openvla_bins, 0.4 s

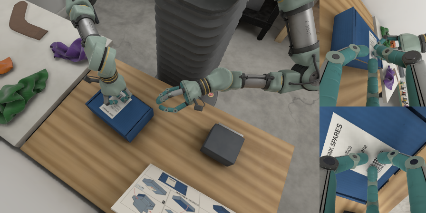R -169 -32 731, 0 45 89, 62 -70 35, 18, tips 0 -17 143, 15 8 143, -15 8 143. L 4 -14 661, -94 35 7, -16 -24 -96, 16, tips 0 16 147, 14 -8 146, -14 -8 146. Base. Camera 731, -1 -43 -90

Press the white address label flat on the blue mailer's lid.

128 128 128 128 128 128 103 128 121 129 134 132 130 123 131 130 128 128 128 128 128 128 29 128 128 128 128 128 128 128 128 128 128 128 128
